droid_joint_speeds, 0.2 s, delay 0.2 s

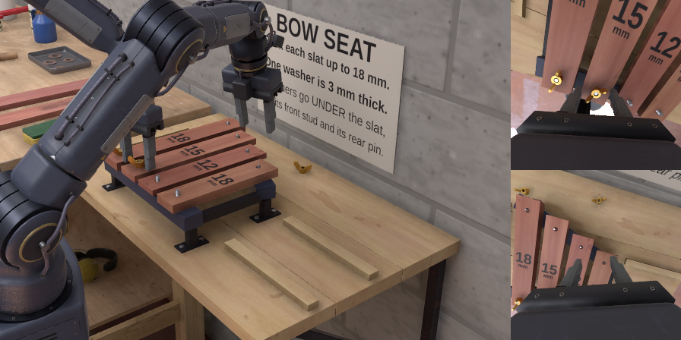R joints -13 47 18 65 -33 71 12, 593 -38 173, 16 7 -99, 39 -92 0, 53. L joints -40 27 -16 112 -14 51 54, 379 72 107, 0 0 -100, 32 -95 0, 53. Torso joints 519. Base. Camera -152 -1135 735, 50 74 -45, 83 -56 -1

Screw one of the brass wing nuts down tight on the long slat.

[0.00, 0.00, 0.00, 0.00, 0.00, 0.00, 0.00, 0.52, -0.54, 0.13, -0.70, -0.01, 0.44, -0.03, 1.84, 0.52, 0.000, 0.000, 0.000, 0.00]
